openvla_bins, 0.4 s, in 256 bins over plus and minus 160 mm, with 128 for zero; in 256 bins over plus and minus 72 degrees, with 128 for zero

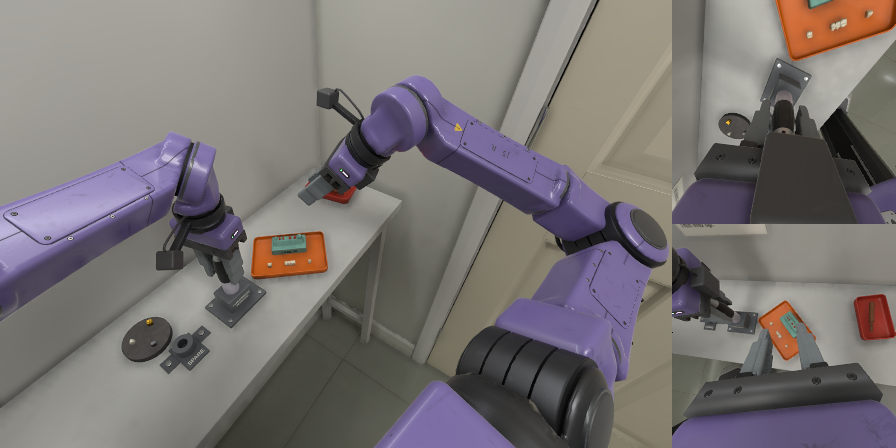R -40 -62 549, -63 38 68, 33 -66 68, 36. L -192 80 545, 0 72 70, 94 24 -25, 38. Base. Camera 533, 0 -72 -69

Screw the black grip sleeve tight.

128 128 128 128 128 128 97 128 128 128 128 127 128 0 128 128 128
